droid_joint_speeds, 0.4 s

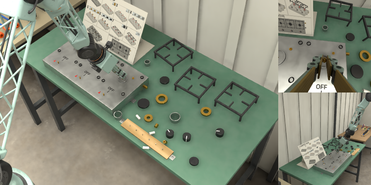R joints -13 39 123 -133 12 -33, 800 132 102, 46 -4 -89, -4 -100 3, 13. Torso joints 147. Camera 22 -810 1435, 43 46 -78, 67 -74 -6

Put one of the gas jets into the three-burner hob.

[0.02, 0.02, 0.01, -0.28, 0.00, 0.26, 1.00, 0.000]
